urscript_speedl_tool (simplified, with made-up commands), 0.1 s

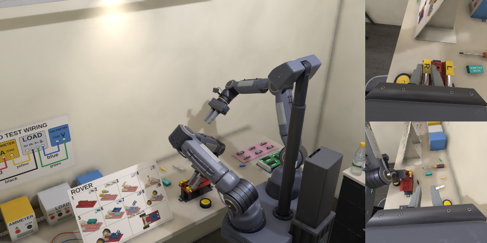R 121 924 1744, -63 64 -44, -57 0 82, 23. L 31 1138 1468, -54 75 -38, -57 0 82, 23. Base. Camera 1232, -1 47 88, 100 1 0

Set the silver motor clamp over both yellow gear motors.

right: speedl(in_tool([-0.086, 0.076, 0.185, 0.16, 0.00, -0.11]), a=5)
right: rq_move(110)
left: speedl(in_tool([0.117, 0.067, -0.081, -0.18, -0.09, 0.20]), a=5)
left: rq_move(203)
set_base([0.000, 0.000, 0.00])
